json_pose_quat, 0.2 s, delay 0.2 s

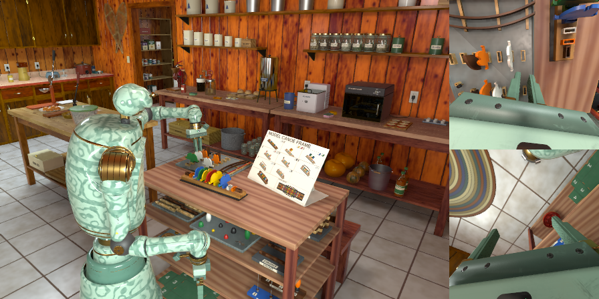R 372 -295 617, 0 0 -100, 0 100 0, 110. L 433 430 935, 8 -15 -99, -89 -45 0, 16. Base. Camera 307 -1350 1569, 15 93 -34, 99 -15 0
{"right": {"position": [0.372, -0.295, 0.617], "rotation": [0.000, 0.000, -1.000, 0.000], "gripper": 0.110}, "left": {"position": [0.433, 0.430, 0.935], "rotation": [0.044, 0.849, -0.522, 0.074], "gripper": 0.016}, "base": [0.000, 0.000, 0.000]}

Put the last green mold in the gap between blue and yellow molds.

{"left": {"position": [0.403, 0.509, 0.923], "rotation": [0.034, 0.910, -0.406, 0.075]}}
